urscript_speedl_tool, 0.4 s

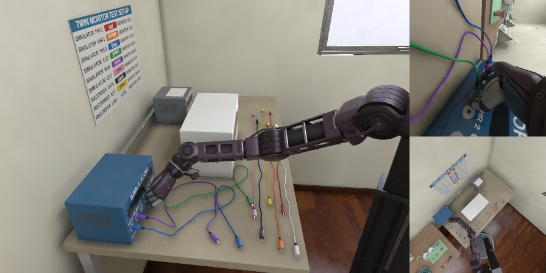R -206 620 687, -76 64 13, -13 4 -99, 10, tips 16 24 90, 15 56 92, 6 37 56, -8 34 49, -18 34 45. Base. Camera 666, -2 49 87, 100 4 0

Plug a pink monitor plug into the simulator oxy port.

speedl(in_tool([-0.019, -0.001, -0.021, 0.00, 0.00, 0.00]), a=5)
rq_move(225)
set_thumb([-0.003, -0.001, 0.001])
set_index([0.000, 0.000, -0.002])
set_middle([0.000, -0.001, 0.010])
set_ring([0.000, -0.003, 0.011])
set_little([0.001, -0.001, 0.007])
set_base([0.000, 0.000, 0.000])
